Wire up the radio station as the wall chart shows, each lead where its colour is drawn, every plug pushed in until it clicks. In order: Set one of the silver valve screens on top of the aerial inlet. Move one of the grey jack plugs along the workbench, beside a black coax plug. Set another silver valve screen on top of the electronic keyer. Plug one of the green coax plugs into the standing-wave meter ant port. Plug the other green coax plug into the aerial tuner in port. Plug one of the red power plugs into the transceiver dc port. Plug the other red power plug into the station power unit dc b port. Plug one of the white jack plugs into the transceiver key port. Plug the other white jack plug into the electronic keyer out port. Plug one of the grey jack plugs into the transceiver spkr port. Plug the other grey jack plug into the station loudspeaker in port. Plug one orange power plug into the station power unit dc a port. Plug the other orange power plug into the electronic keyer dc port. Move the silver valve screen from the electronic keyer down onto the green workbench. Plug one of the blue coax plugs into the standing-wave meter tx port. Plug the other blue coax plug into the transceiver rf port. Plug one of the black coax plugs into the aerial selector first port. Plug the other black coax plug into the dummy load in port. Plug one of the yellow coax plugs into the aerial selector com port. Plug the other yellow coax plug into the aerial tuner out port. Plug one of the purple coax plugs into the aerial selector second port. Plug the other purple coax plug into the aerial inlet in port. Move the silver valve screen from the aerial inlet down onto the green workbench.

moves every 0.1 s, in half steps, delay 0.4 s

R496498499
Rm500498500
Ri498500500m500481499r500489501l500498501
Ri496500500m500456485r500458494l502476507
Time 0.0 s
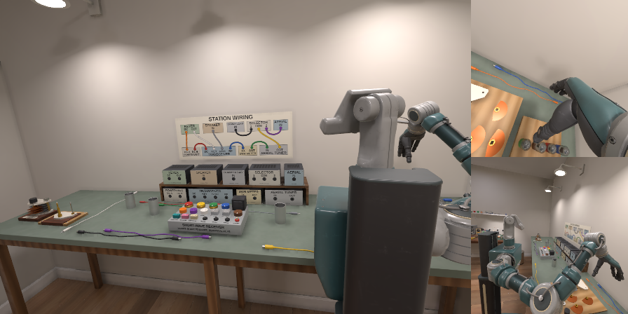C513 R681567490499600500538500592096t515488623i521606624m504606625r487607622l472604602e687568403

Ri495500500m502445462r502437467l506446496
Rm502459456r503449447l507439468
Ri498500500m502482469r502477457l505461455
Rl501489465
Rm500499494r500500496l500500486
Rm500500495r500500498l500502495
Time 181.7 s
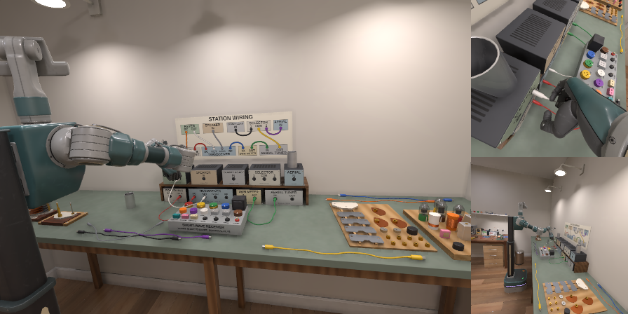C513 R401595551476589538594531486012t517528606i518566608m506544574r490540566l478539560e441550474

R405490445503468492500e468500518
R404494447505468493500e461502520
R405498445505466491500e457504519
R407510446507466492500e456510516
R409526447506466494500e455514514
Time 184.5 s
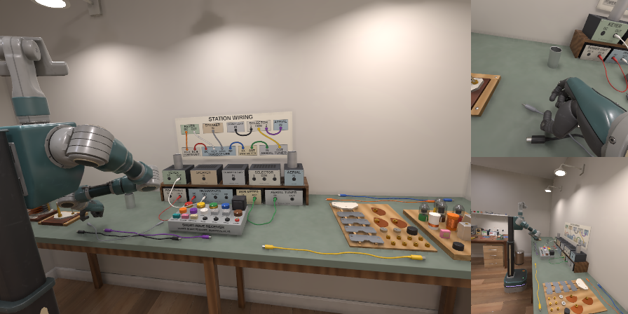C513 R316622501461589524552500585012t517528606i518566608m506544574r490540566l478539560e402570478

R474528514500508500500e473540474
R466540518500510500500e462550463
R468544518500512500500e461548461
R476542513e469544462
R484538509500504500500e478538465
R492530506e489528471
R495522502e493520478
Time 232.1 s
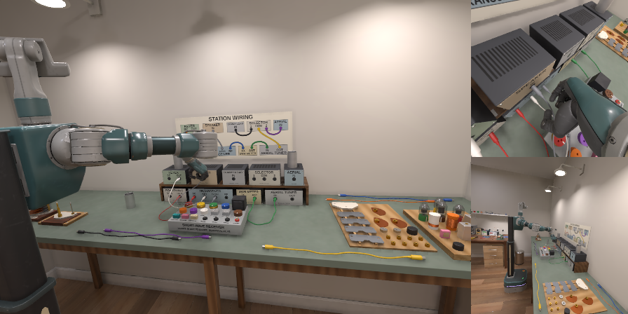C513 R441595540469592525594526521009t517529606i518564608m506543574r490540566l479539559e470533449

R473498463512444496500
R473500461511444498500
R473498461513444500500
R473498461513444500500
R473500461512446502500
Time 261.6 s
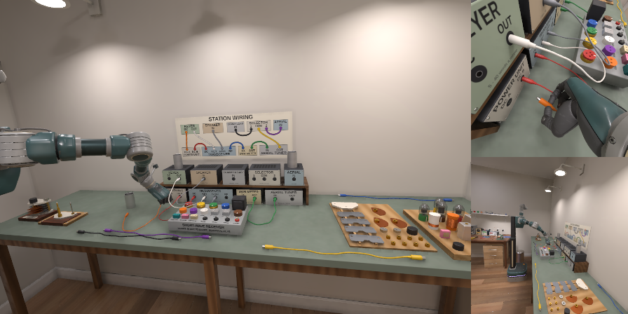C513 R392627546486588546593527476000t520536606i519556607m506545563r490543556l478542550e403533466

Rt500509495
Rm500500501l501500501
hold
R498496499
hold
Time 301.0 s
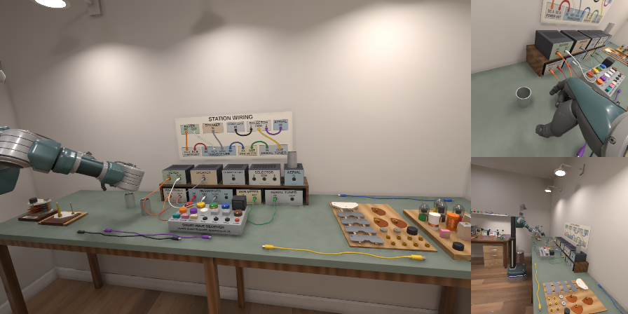C513 R333595531486593535593500537050t515502624i515592626m506543574r490540566l478540559e388565468

B500495500
B500491500
B500488500
B500486500
B500483500
B500481500
B500478500
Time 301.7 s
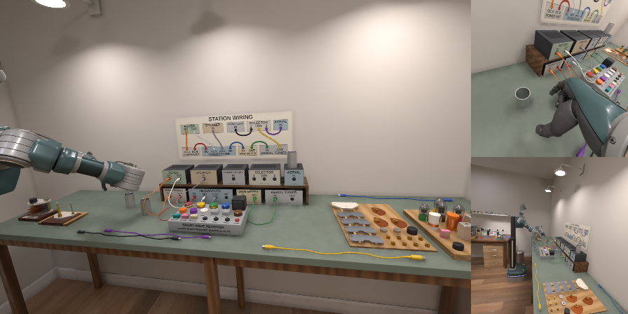C513 R334595531486593535593500537050t515502624i515592626m506543574r490540566l478540559e389565467

B500475500
B500472500
B501470500
B501468500
B500465500
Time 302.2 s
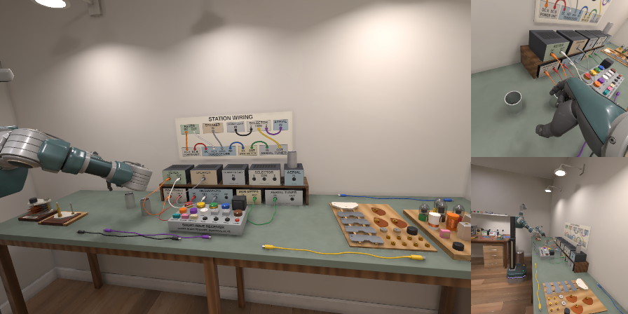C513 R343595529486593535593500537050t515502624i515592626m506543574r490540566l478540559e398565466

B500462501
B500460501
B500458500
B500456500
B501454500
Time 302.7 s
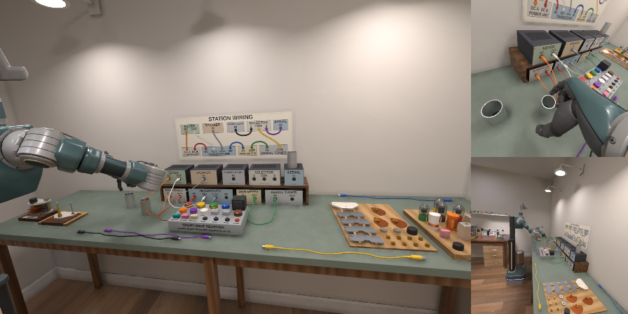C513 R359595526486593535593500537050t515502624i515592626m506543574r490540566l478540559e413565463

B501452501
B500451500
B500449500
B500447500
B501445500
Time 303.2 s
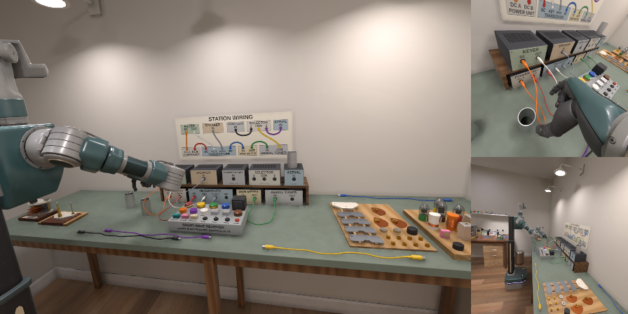C513 R380595522486593535593500537050t515502624i515592626m506543574r490540566l478540559e435565459

B501444500
B501442500
B500441501
B500440501
B500440500
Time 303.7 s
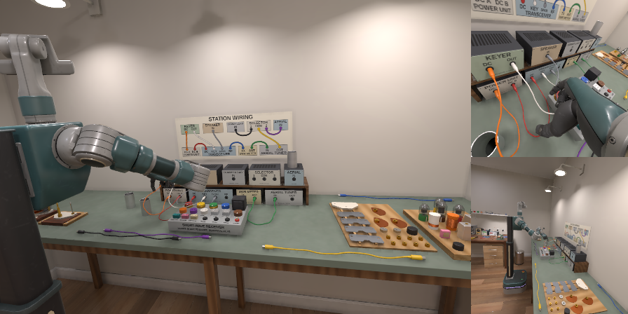C513 R408595516486593535593500537050t515502624i515592626m506543574r490540566l478540559e466565453

B500439500
B500438500
B501437501
B501437500
B501436500
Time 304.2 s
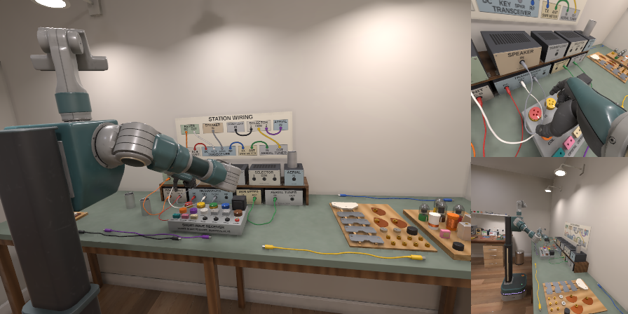C513 R435595511486593535593500538050t515502624i515592626m506543574r490540566l478540559e490565448

B500436500
B500436501
B500437501
B501437500
B501437500
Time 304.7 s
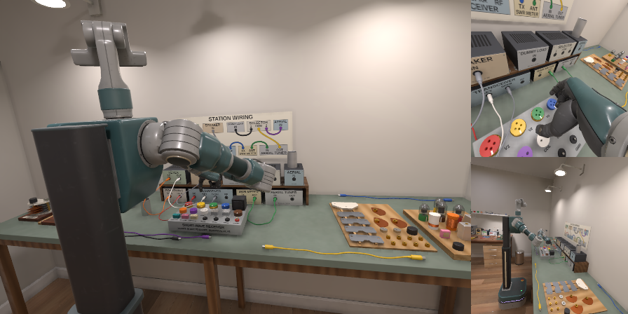C513 R467595505486593535593500538050t515502624i515592626m506543574r490540566l478540559e522565442

B500437500
B500438501
B500439500
B501440500
B501440500
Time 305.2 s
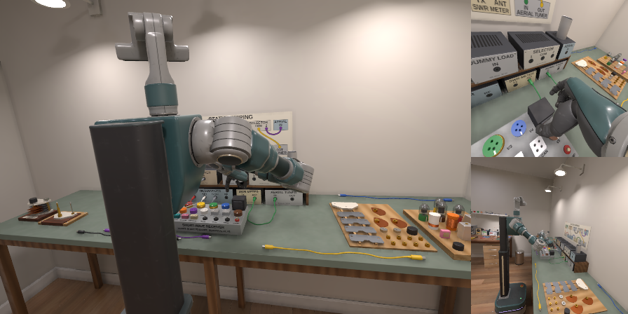C513 R498595499486593535593500538050t515502624i515592626m506543574r490540566l478540559e554565436

B501441501
B500443500
B500444500
B500446500
B500447501
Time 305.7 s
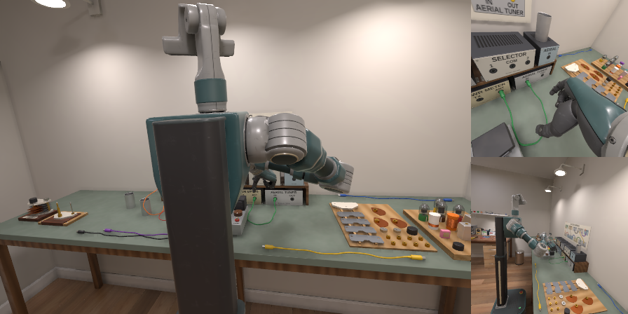C513 R529595493486593535593500538050t515502624i515592626m506543574r490540566l478540559e584565430

B500449500
B501450500
B501452500
B500454501
B500457501
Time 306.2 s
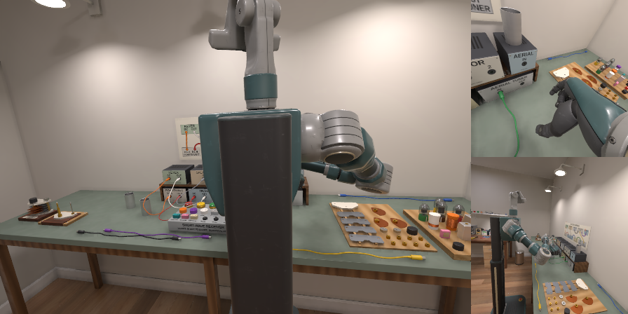C513 R557595488486593535592500538050t515502624i515592626m506543574r490540566l478540559e612565425

B500459500
B501461500
B500463500
B500465500
B500468500
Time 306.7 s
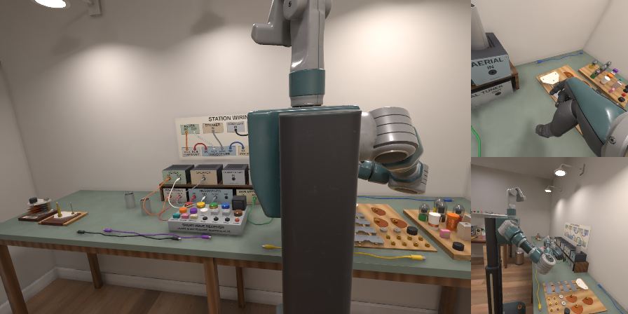C513 R581595483486593535592500538050t515502624i515592626m506543574r490540566l478540559e636565421

B501471500
B500473500
B500476500
B500478500
B500481500
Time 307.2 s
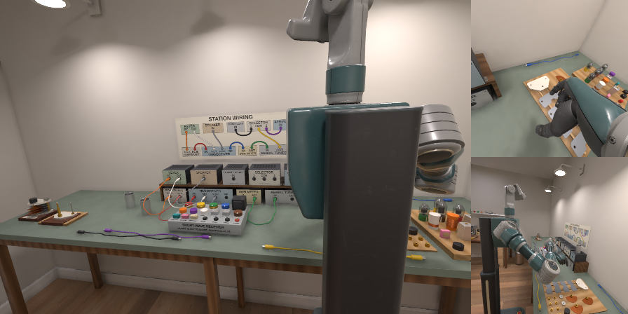C513 R599595480486593535592500538050t515502624i515592626m506543574r490540566l478540559e654565417

B500484500
B500487501
B500489500
B500492500
B500495500
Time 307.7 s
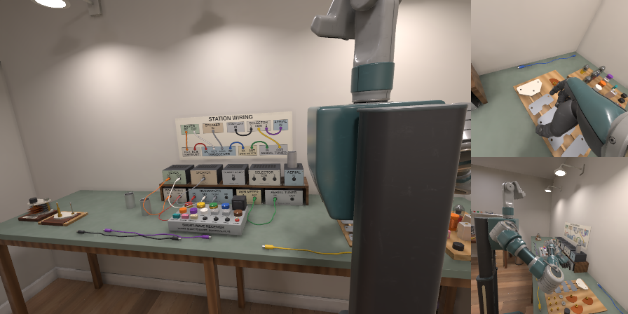C513 R611595478486593535592500538050t515502624i515592626m506543574r490540566l478540559e666565415

B501498500
B508494500
B520486500
B531478500
B536474500
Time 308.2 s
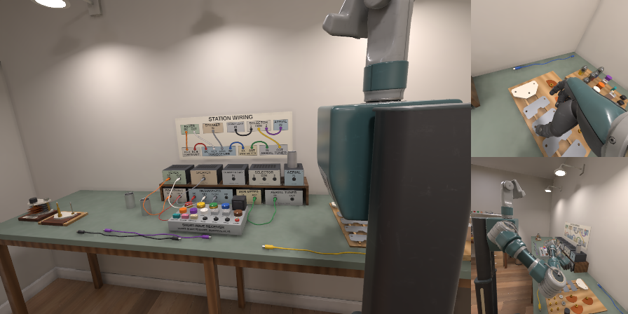C513 R616595477486593535592500538050t515502624i515592626m506543574r490540566l478540559e671565414

B533477500
B521485500
hold
hold
hold
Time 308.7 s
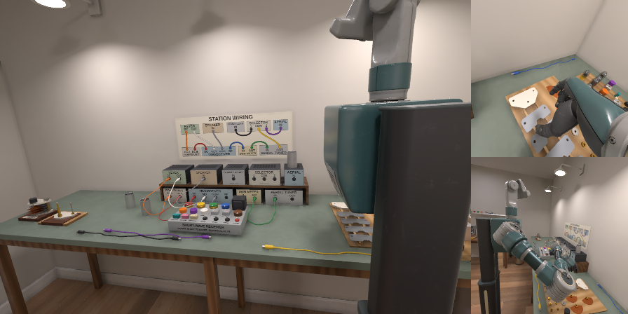C513 R625595486486593535592500538050t515502624i515592626m506543574r490540566l478540559e681565423

hold
hold
hold
hold
hold
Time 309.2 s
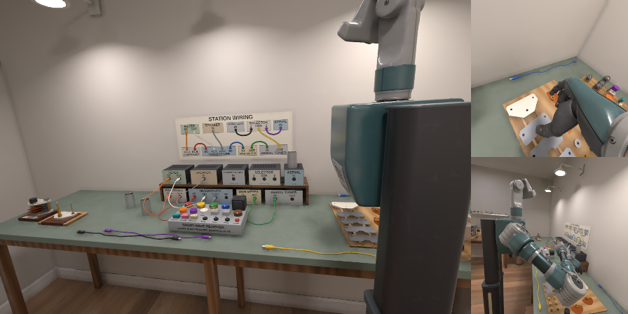C513 R629594489486593535592499538050t515502624i515592626m506543574r490540566l478540559e685565428

hold
hold
R505512527
R515526558
R522536582500502500500
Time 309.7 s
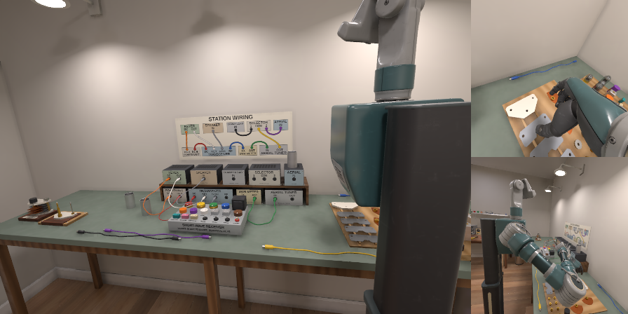C513 R630595490486593535592500538050t515502624i515592626m506543574r490540566l478540559e685565427

R524540589e485496518
R524542593e481494523
R526542596e475494527
R526542596502502501500e468498529
R526542596e461498533
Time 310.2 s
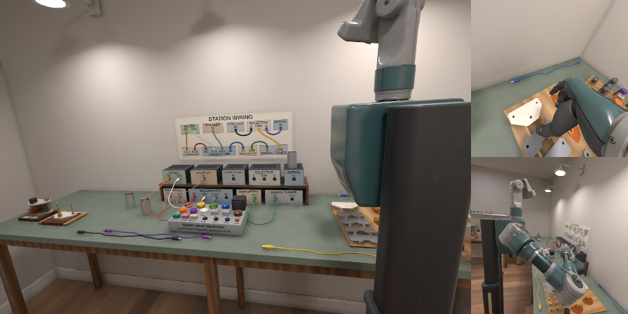C513 R633601502486593534593500537050t515502624i515592626m506543574r490540566l478540559e683565430

R523540591
R521536584
R517528567
R512520549500502500500
R506510525
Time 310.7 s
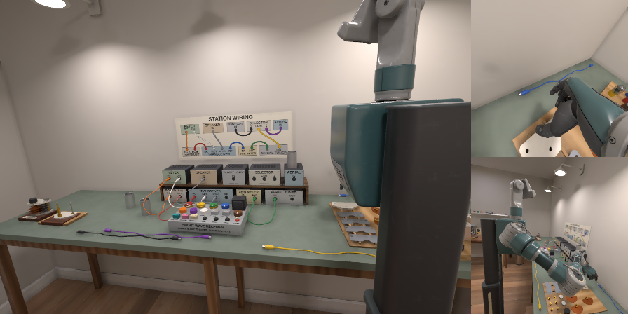C513 R639611525486593534593500536050t515502624i515592626m506543574r490540566l478540559e676564436

hold
R500498500503500499500
R499498497
hold
R496502501
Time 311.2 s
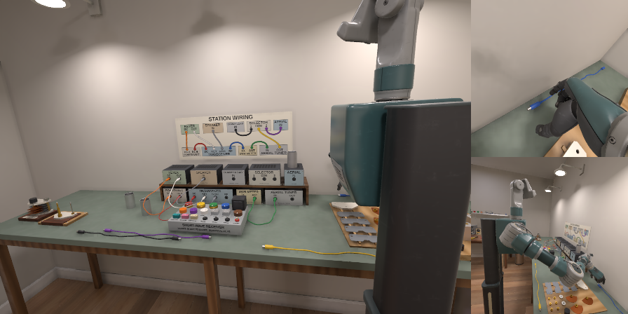C513 R643618540486593534593501536050t515502624i515592626m506543574r490540566l478540559e667564442

R490512511494500498500
R479526522487500495500
R472536531484500492500
R473542529484500492500
R480542521489500494500
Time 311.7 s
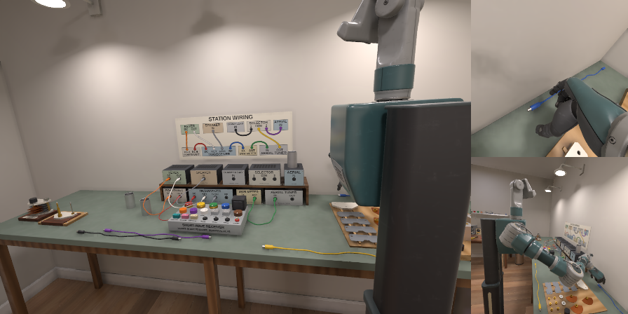C513 R644618541487593535593500536050t515502624i515592626m506543574r490540566l478540559e667564442

R487536512494500498500
R494530506
R495522502
hold
R497502497
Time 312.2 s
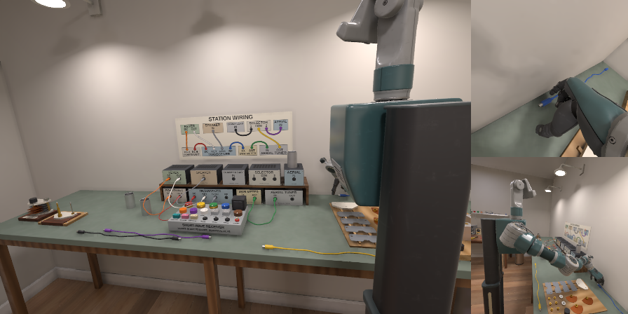C513 R638628547491597523593500536050t515502624i515592626m506543574r490540566l478540559e649562450

hold
hold
R499498497
R498498495
R495498485
R491498471
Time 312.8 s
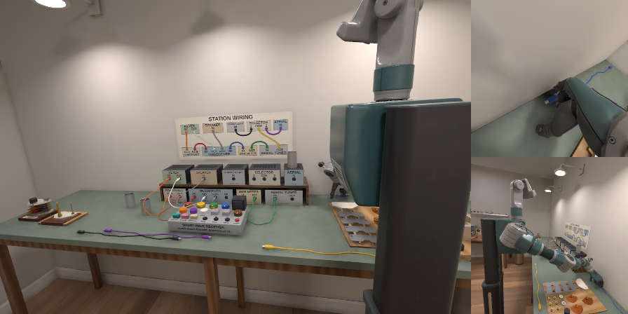C513 R638633548491597523593500536050t515502624i515592626m506543574r490540566l478540559e643563451

R489498460e541514485
R484498454e542512483
R484500454
R484500454
R487500459
R490494469500498500500t500502499i500498499
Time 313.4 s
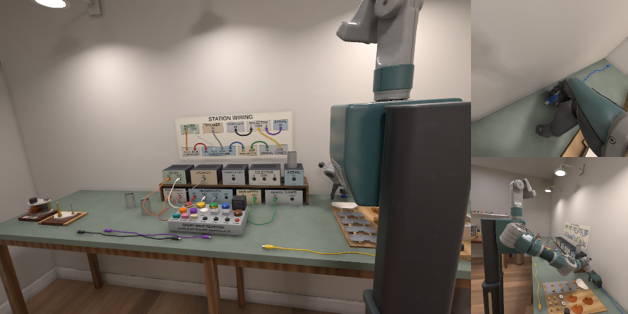C513 R636633544491597523593500536051t515502624i515592626m506543574r490540566l478540559e649565449

R493472485500488500500t500506494i500492490
R497450497502476501500t501512486i501488483
R501438503506460502500t501511484i501490484
R504438501509448505500t500510488i501491491e578470477
R509440499508442507500t500511495i501490498
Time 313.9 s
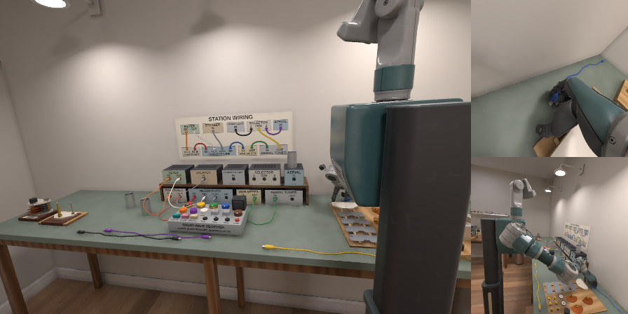C513 R633633533491597523593500536050t515502624i515591625m506543574r490540566l478540559e658568444

R516444497507440509500t501510498i501495500
R530460494506440508500t501503499i501495500
R544474490505440510500i500496500
R553492487503440510500t500499500i500496500
R555502488502442511500t500502500e552462467
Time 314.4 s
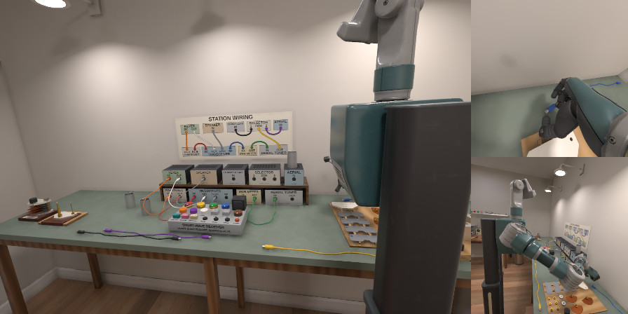C513 R634619533480595523575500567024t516519607i516573608m506543574r490540566l478540559e674563439

R548516491502446511500t500504500e532470482
R538524494503454510500t500501500i500498499
R523530495502460507500t500502499i501496498m500500498r500501498l500500499
R510528497500466506500t500499500i500499500m500501500r500501500l500499500
R499518497501478504500t500502500i500498500m500500499r500500499
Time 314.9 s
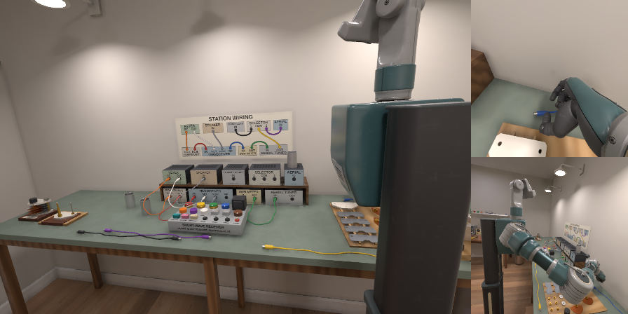C513 R644613531463592511531501595016t517524606i517567608m506543574r490540566l478540559e691555428

R495508496501490503500i499502501m500500501r500500501
R497500497
Ri500502500
hold
hold
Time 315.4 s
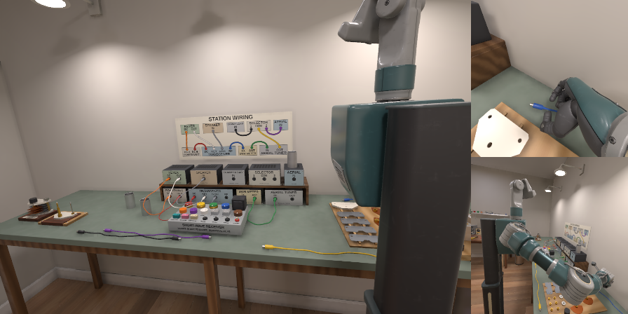C513 R650619530455589499499501600013t517526606i518565607m506543573r490541566l478539559e691556428

hold
hold
R497498497
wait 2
R496502499500498500500t500499500
R491518507501488498500t500498500i499501500
R483536517501476498500
R475550523500468500500i500501500
R476554521500468500500
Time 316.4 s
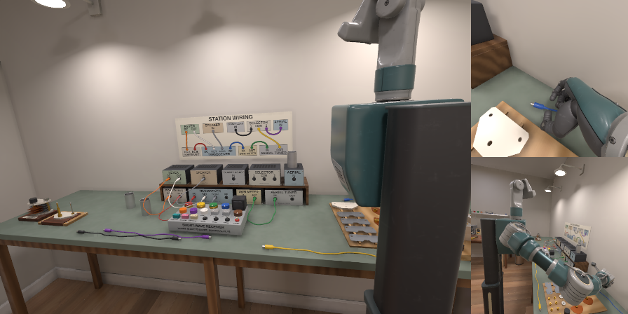C513 R650620530455589499498500600012t517528606i518567607m506543574r490540566l478539559e690556428

R480550514500476500500
R485542505501488498500
R492532499501496498500
R495524496
R495512496
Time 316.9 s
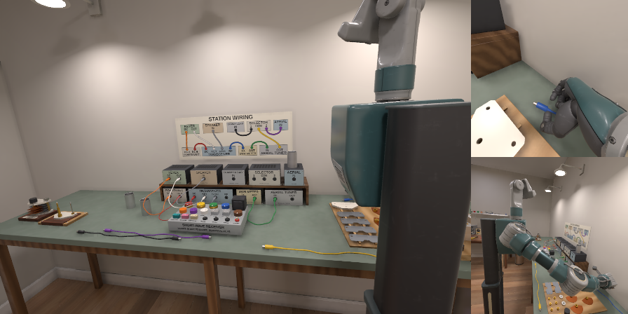C513 R646629534456589490479500598015t517526606i517568608m506543574r490540566l478539559e677562437

hold
hold
Rt500500501
hold
R497500497
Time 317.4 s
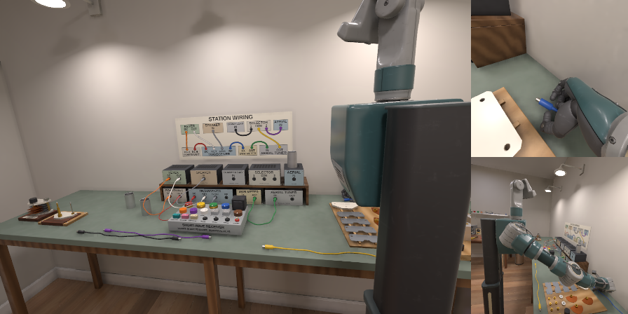C513 R644637535456589488473500596015t517526606i517568607m506543574r490540566l478539559e666564442

hold
hold
hold
hold
Rt500503500i500498500
Rt500505500i500495500
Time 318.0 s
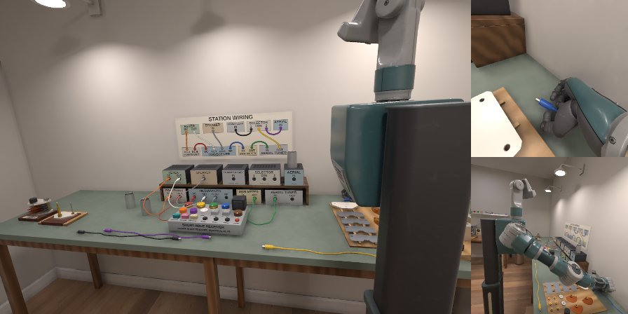C513 R644637535457589488474500596014t517526606i517568607m506543574r490540566l478539559e666564443

hold
Ri501495500
Ri501495500
Rt500501500
Rt499502500i500495500
R497502497t499503500i500495500
Rt500504498i500496498
R498502495t501514493i502488492m500500498r500500497l501501498
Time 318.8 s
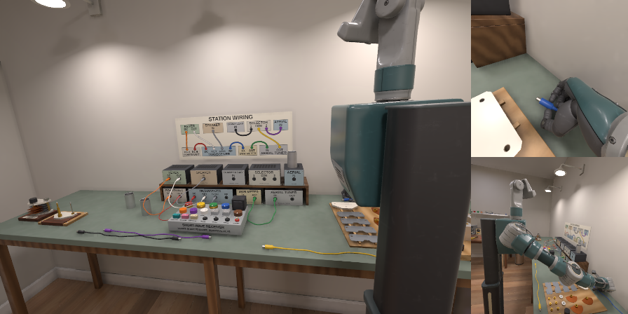C513 R644637535457589488473500596006t518531606i518561608m506543574r490540566l478539559e666564443

R498500495t503523486i505480485m500500497
Rt503524485i505479484m500500497r500500497l501501497
R499500496t503522488i505478486m500500497r500500497
Rt503518491i504482489m500500497l501500498
Rt502513494i503485492m500500497r500500497l500500498
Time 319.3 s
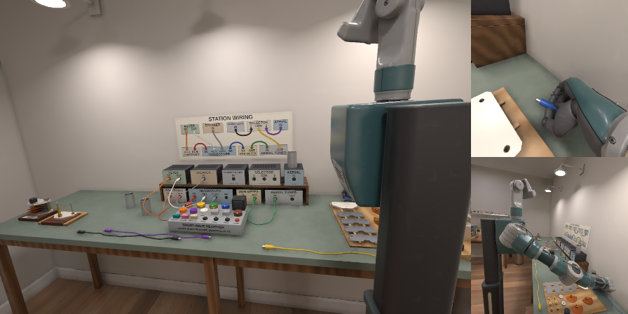C513 R644638535457589488473500596002t518534605i518558607m506543573r490541565l479539558e665564443

R498500495t502514493m500500497r500500497l500500498
Rt503517491i504483489m500500497l500500498
Rt503519489i504481487m500500497r500501497l500501498
R497494497t503522486i505478484m500500497l500501498
R497476497t504523485i506477483m500501498l500501498
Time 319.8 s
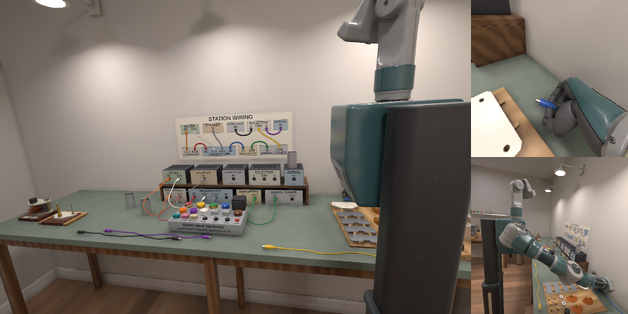C513 R644637535457589488473500596001t517535605i518558607m506543568r490540560l479540555e665564443

R497454497500502500500t504522487i505478484r500501498
R501428496500508500500t503518491i504481488m500501498l500501498
R502410494500512500500t502513494i503485491m500501498r500501498
R502396494500516500500t502511495i503487493l500501499
R499388496500518500500t502514493i503484490r499502499e562446480
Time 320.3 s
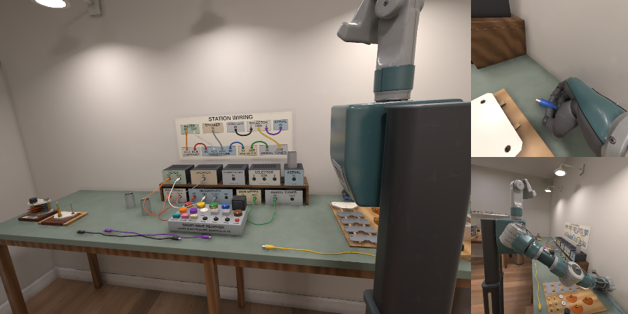C513 R644635535457589488473500596001t518535605i518558607m506544564r490541557l478541552e667564442

R499386496498518499500t502517491i504482488r499501500e552440484
R501386496498518499500t503519489i505480486m500500501l500500501e542440489
R501388496497518501500t503521487i505478484e533444490
R502386494497518501500t504523485i506477482e529444491
R502386494498518499500e524446493
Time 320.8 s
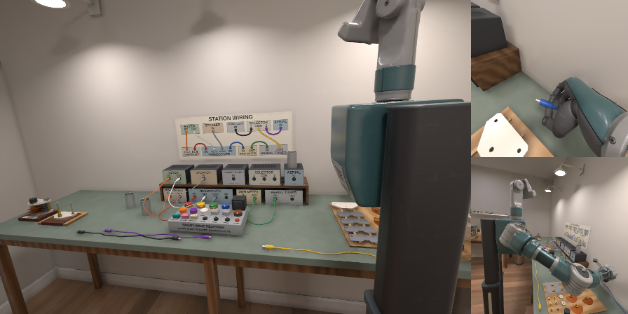C513 R645608535456590494487501599002t518535605i518558608m506545561r490543555l478542550e687552434

R504386495500518500500e518450496
R502388494499518502500t504523486e513452498
R504386495499518502500e511448500
R502388494499518502500t503519489i505479485
R504388495499518504500t502515492i504483489m500501498r500501499l500500499
